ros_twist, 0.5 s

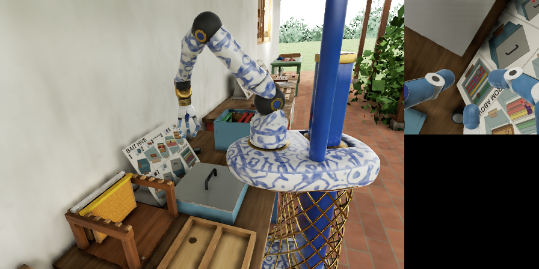R 386 -212 235, -2 0 -100, 91 -41 -2, 40, tips 0 -28 147, 24 14 146, -24 14 146. Base. Camera 310 818 649, 1 -92 -38, -100 2 -8

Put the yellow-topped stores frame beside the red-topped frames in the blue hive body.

twist: {linear: {x: 0.164, y: 0.186, z: 0.001}, angular: {x: 0.00, y: 0.00, z: 0.00}}
gripper: {position: 0.040}
thumb: {thumb_x: 0.000, thumb_y: 0.000, thumb_z: 0.000}
index: {index_x: 0.000, index_y: 0.000, index_z: 0.000}
middle: {middle_x: 0.000, middle_y: 0.000, middle_z: 0.000}
cmd_vel: {linear: {x: 0.000, y: 0.000}, angular: {z: 0.000}}
